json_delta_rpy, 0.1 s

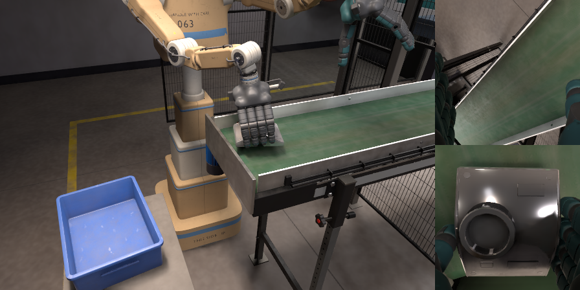R 656 51 377, 9 16 -98, 95 -31 4, 128, tips 0 -77 181, 43 77 184, 14 77 184, -14 77 184, -43 77 184. L 785 368 662, 34 32 -89, -66 -59 -46, 156, tips 0 96 180, 43 -93 183, 14 -93 183, -14 -93 183, -43 -93 183. Camera 1534 -421 949, -78 29 -55, 35 94 0

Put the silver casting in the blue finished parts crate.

{"right": {"position": {"x": 1.6, "y": -7.4, "z": 19.4}, "rotation": {"roll": -0.5, "pitch": -0.6, "yaw": -0.6}, "grip": 0.73}}
